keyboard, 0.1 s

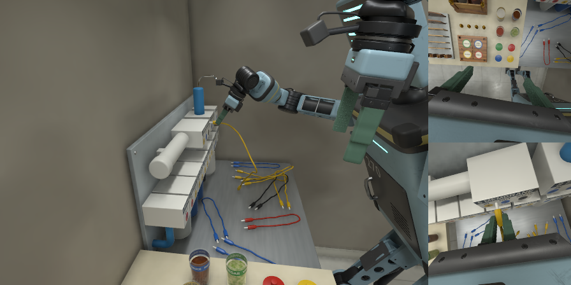R 12 296 962, -54 84 10, 15 -2 99, 14. L 193 133 332, -12 99 4, 32 0 95, 110. Base. Camera 693, -1 38 93, 100 3 0

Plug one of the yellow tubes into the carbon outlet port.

R> d3 f23 s12 x14
